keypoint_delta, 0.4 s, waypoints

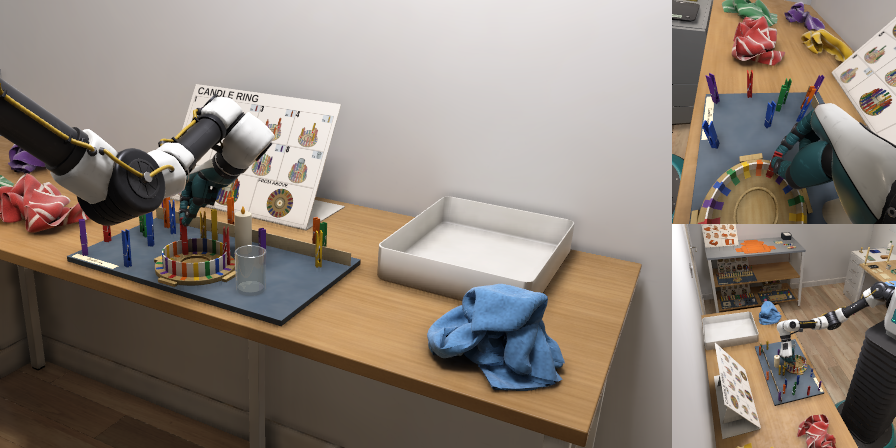R -277 489 1289, -34 92 -20, -51 0 86, 0, tips 16 39 123, 16 55 125, 7 45 63, -10 43 55, -22 42 51. Base. Camera 586, 1 36 93, 100 -3 0

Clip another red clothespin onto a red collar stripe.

R500500500503501496498501504t501494500i500506500m500500500r500500500l500500500 B500500501
